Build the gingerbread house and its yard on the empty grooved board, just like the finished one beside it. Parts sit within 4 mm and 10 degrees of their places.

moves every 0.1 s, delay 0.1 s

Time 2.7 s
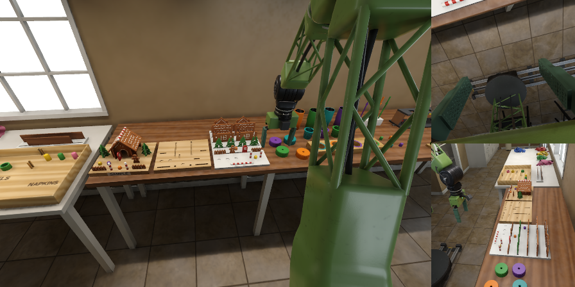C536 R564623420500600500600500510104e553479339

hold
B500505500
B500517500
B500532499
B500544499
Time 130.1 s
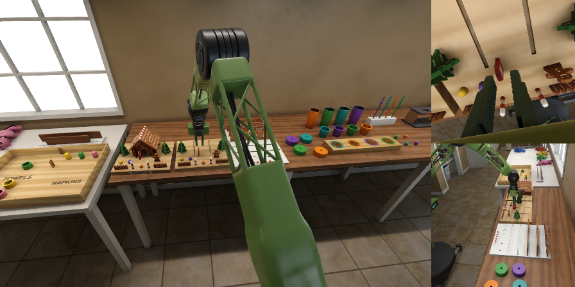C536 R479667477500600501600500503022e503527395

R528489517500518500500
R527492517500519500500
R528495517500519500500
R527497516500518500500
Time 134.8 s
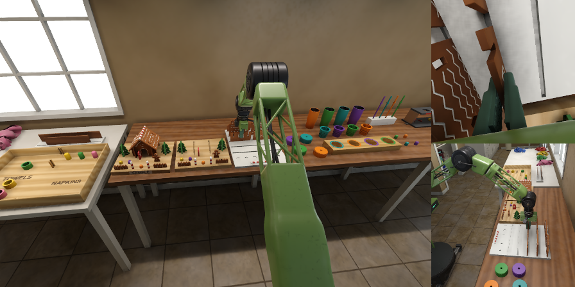C536 R541681514500600500510500400006e542553418

R482482495500491500500
R474482492500487499500
R470485490500484499500
R468486489500482500500
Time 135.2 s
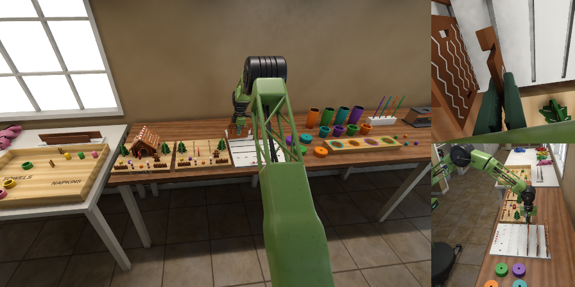C536 R534673512500600500522500402006e538548414

R469486490500482500500
R469488490500482500500
R470489491500482500500
R471488491500482500500
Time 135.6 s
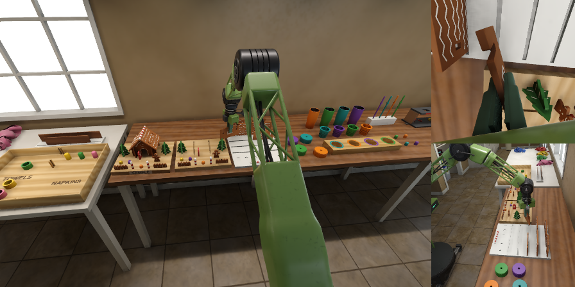C536 R521667507501600500547500412006e530542410

R471489491500481500500
R471490491500481500500
R472490491500482500500
R473489491500482500500
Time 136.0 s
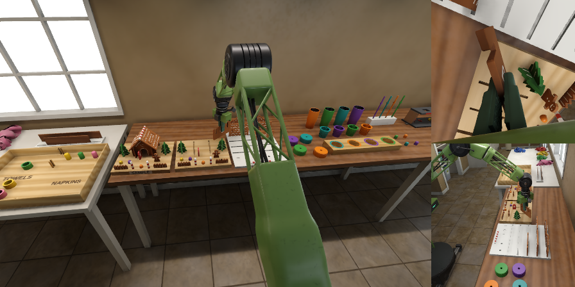C536 R508663504501600501570500429006e522538407

R472489491500482500500
R472490491500482500500
R471491491500481500500
R470492491500481500500
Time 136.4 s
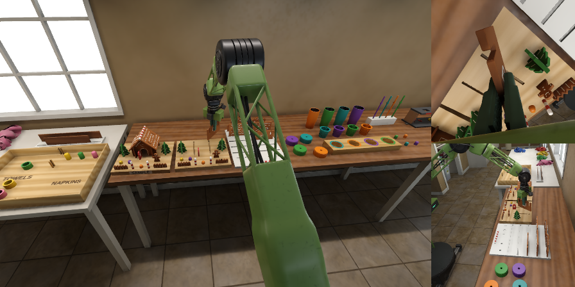C536 R496658500501600501587500450006e515534403

R470494491500482500500
R469497490500482500500
R468501489500482500500
R468509490500482500500
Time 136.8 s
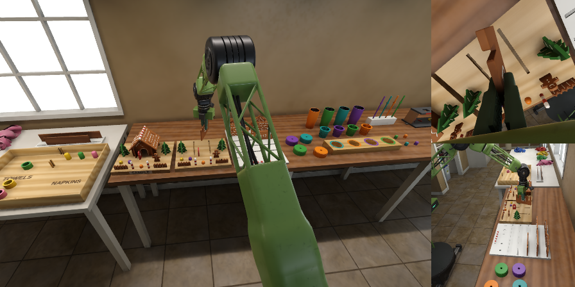C536 R483656496500600502597500476006e508532400

R471516491500482500500
R476523493500484501500
R483527494500486501500
R490528497500492500500
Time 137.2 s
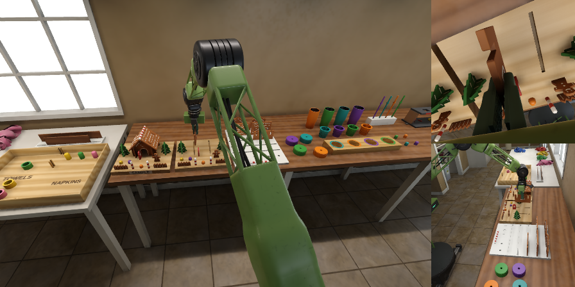C536 R470662492500600502600500502006e500535400

R494526498500497500500
R498521499
R500515500
R500508500
